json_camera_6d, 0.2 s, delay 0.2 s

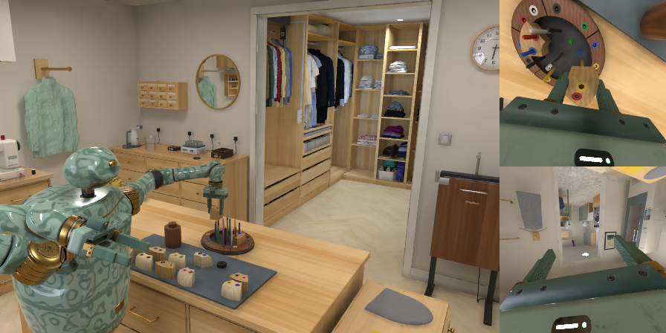R -245 184 833, 95 31 -3, 4 -2 100, 110. L -166 218 1897, -2 97 23, -95 -9 29, 48. Base. Camera 1671, 1 -97 -23
{"right": {"position": [-0.245, 0.184, 0.833], "rotation": [-0.312, 0.950, 0.033, 0.040, -0.021, 0.999], "gripper": 0.110}, "left": {"position": [-0.166, 0.218, 1.897], "rotation": [-0.306, 0.211, -0.928, -0.952, -0.085, 0.294], "gripper": 0.048}, "base": [0.000, 0.000, 0.000]}

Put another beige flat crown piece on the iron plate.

{"right": {"position": [-0.246, 0.184, 0.833], "rotation": [-0.312, 0.950, 0.033, 0.040, -0.021, 0.999], "gripper": 0.110}, "left": {"position": [-0.167, 0.223, 1.898], "rotation": [-0.298, 0.215, -0.930, -0.955, -0.076, 0.288], "gripper": 0.037}, "base": [0.000, 0.000, 0.000]}
